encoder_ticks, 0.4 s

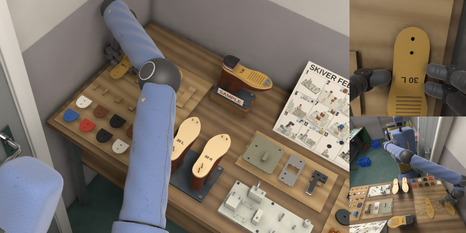R joints 106 -7 -128 47 -66 40 74, 988 115 21, 0 5 -100, 28 96 5, 50, tips 0 -36 160, 15 36 162, -15 36 162. Torso joints 499. Base. Camera -167 -329 1384, 58 10 -81, 28 -96 8
3255,1964,590,2587,1292,2500,2895,50,0,-36,160,15,36,162,-15,36,162,499,0,0,2048

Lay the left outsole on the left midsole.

3255,1964,590,2587,1292,2499,2895,30,0,-34,159,15,31,160,-15,32,160,499,0,0,2048
